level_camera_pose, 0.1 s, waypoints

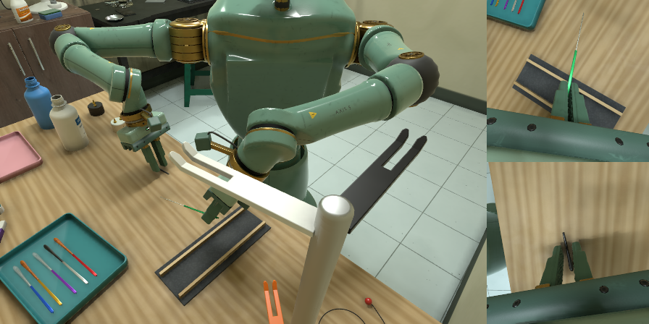R -213 512 588, 21 97 -14, -57 0 -82, 15. L -62 455 378, -50 86 -1, 42 26 87, 3. Camera 534, 0 65 76, 100 0 0
R447628397521597486443500418015 L484614345450586499542526587003

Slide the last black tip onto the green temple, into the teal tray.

R447630398522597486444500417015 L484614345450587499542525587000
